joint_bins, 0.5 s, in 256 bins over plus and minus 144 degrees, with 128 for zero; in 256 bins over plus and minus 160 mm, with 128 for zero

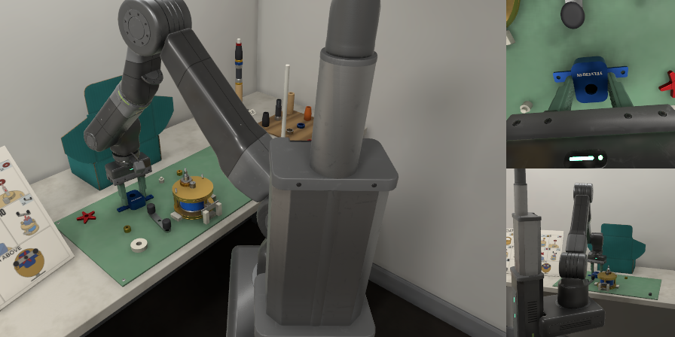R joints -59 52 83 0 45 18, 389 419 20, 0 0 -100, -66 75 0, 45. Torso joints 419. Base. Camera -548 95 703, 85 -1 -53, 0 -100 2

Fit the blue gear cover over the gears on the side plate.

129 122 131 128 131 126 79 128 128 128 128
